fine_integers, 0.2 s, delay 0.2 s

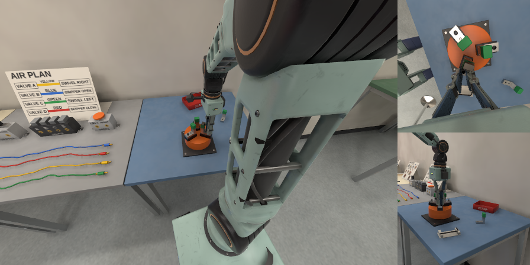R 384 -79 944, 0 0 -100, 99 -11 0, 12. Base. Camera -5 109 1391, 64 -22 -74, -33 -94 0
38390,-7924,94361,-23358,-20986,-9,1172,0,0,0

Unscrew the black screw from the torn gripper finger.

38440,-7952,94407,-29700,-10207,-12,2343,3,-1,0
